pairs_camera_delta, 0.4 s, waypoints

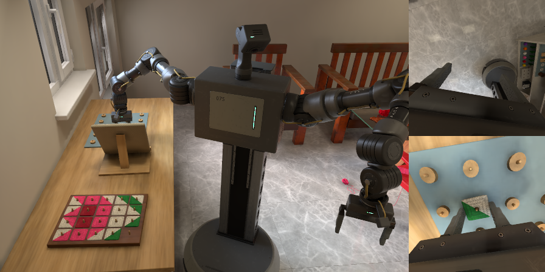R -463 -27 1830, -2 86 51, -98 8 -16, 55. L 455 288 932, -1 86 51, -93 -19 31, 110. Base. Camera 947, 1 -86 -51

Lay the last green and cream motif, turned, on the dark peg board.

R: position x=-5 y=-16 z=-16 rotation rx=+0.0 ry=+0.0 rz=+0.1 grip=-15 | L: position x=+0 y=+0 z=+0 | base forward=+0 left=+0 turn_left=+0.0
